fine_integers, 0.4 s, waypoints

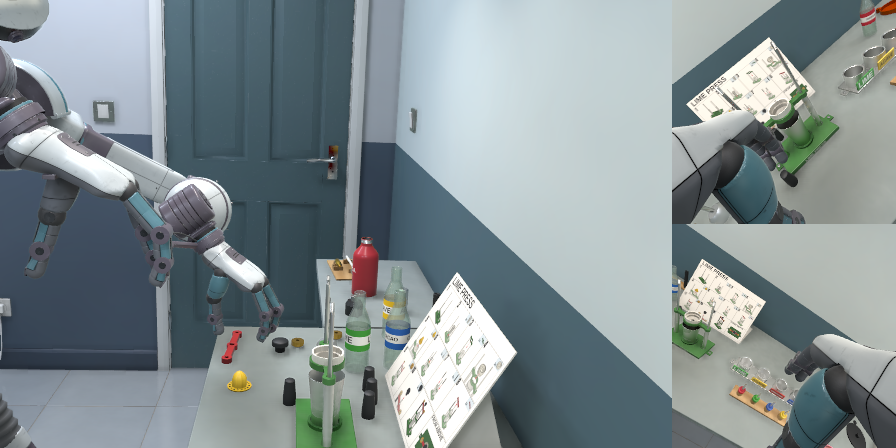R 432 -543 444, 0 0 -100, 100 0 0, 119, tips 21 -14 152, 30 130 154, 6 130 155. L 566 -84 169, 1 0 -100, -97 26 -1, 69, tips 22 -14 153, 30 -103 155, 5 -103 155. Base. Camera 658 -1318 702, 7 97 -25, 100 -6 4
43198,-54267,44441,-22197,-22217,-32,11900,2127,-1355,15192,2996,12955,15362,573,13023,15452,56578,-8361,16925,-19069,24835,-39,6867,2170,-1362,15330,2970,-10259,15460,534,-10279,15466,0,0,0

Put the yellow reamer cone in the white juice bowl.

43216,-54235,44475,-22206,-22222,-2,11900,2125,-1353,15192,2996,12954,15362,572,13023,15453,55581,-1612,9969,-19130,24907,-46,5072,2170,-2821,15234,2968,-9127,15364,635,-9323,15369,4,7,2
